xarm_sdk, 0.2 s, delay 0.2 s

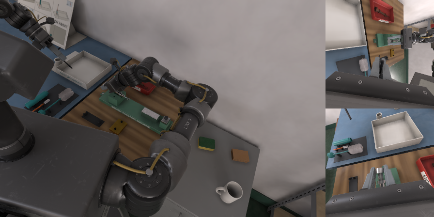R 550 49 99, 19 69 -70, 96 -27 0, 23. L 550 239 200, -2 -71 -71, -51 -60 61, 5. Base. Camera -79 -260 790, 64 2 -76, 21 -96 16
right.set_servo_cartesian([550.0, 48.9, 98.8, -179.6, -45.6, 73.8])
right.set_gripper_position(179)
left.set_servo_cartesian([550.2, 238.9, 200.4, 139.1, -20.8, -23.5])
left.set_gripper_position(35)
base.move(0.0, 0.0, 0.0)

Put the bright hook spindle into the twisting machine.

right.set_servo_cartesian([561.9, 42.3, 91.6, -179.7, -46.2, 73.7])
right.set_gripper_position(3)
left.set_servo_cartesian([549.9, 239.2, 200.6, 139.1, -20.8, -23.5])
left.set_gripper_position(1)
